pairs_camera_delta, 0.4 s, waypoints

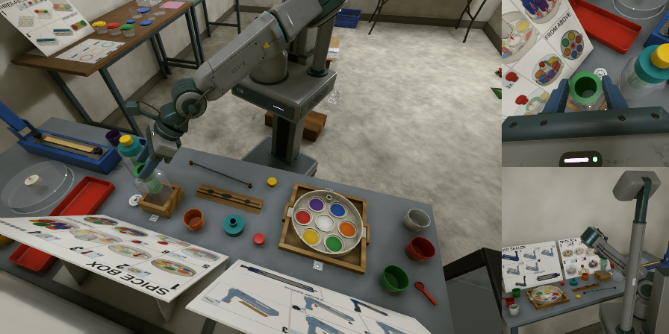R -280 -2 592, -64 67 38, -37 -70 61, 49. Base. Camera 626, -4 -63 -77

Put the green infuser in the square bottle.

position x=+0 y=+0 z=+0 grip=-4
